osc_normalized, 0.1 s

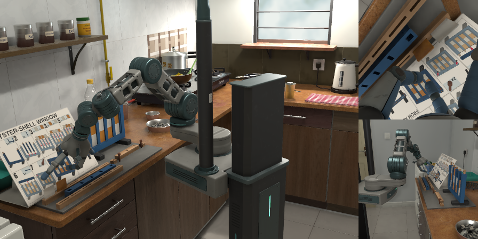R 340 507 931, 47 16 -87, 82 29 50, 13, tips 0 0 152, 126 0 136, 0 32 158, -127 0 135. Base. Camera -1015 1099 1548, 73 -62 -30, -66 -75 -4

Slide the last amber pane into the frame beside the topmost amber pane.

[-0.029, 0.059, -0.080, 0.000, 0.000, 0.000, 0.83, 0.000, 0.000, 0.000, 0.000, 0.000, 0.000, 0.000, 0.000, 0.000, 0.000, 0.000, 0.000, 0.000, 0.000, 0.000]
